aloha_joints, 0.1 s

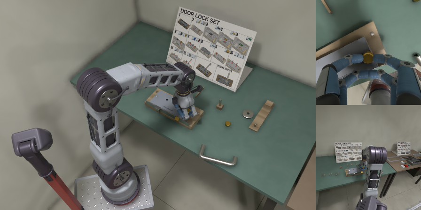R joints 60 3 121 0 56 102, 520 -342 61, 0 0 -100, -95 -32 0, 18, tips 19 -17 131, 18 17 131, -18 5 126, -18 -6 127. Torso joints 186. Base. Camera -295 -185 1143, 64 -3 -77, -17 -98 -10
[1.041, 0.050, 2.110, 0.004, 0.979, 1.773, 0.15, 0.019, -0.017, 0.131, 0.018, 0.017, 0.131, -0.018, 0.005, 0.126, -0.018, -0.006, 0.127, 0.186, 0.000, 0.000, 0.000]

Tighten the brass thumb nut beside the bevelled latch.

[1.023, 0.060, 2.098, 0.012, 0.976, 2.336, 0.03, 0.018, -0.005, 0.124, 0.018, -0.001, 0.121, -0.018, -0.002, 0.122, -0.018, 0.002, 0.122, 0.186, 0.000, 0.000, -0.001]
